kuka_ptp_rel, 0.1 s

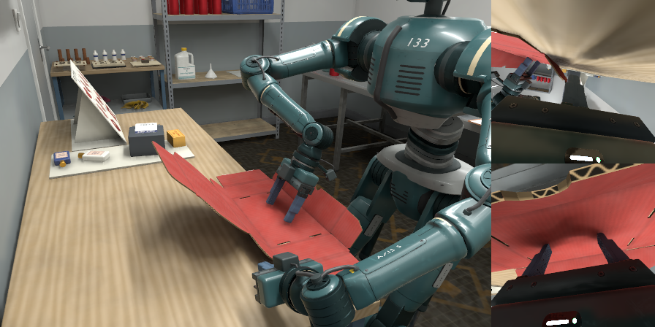R joints 79 19 -115 115 -141 78 -70, 393 -35 18, 47 0 -88, -1 100 0, 87. L joints 57 37 -72 44 -37 76 -108, 548 196 45, 1 -92 -40, 100 0 2, 0. Torso joints 424. Base. Camera 816 717 517, -36 -84 -40, -92 40 1

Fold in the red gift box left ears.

R: GRIP(88.3)
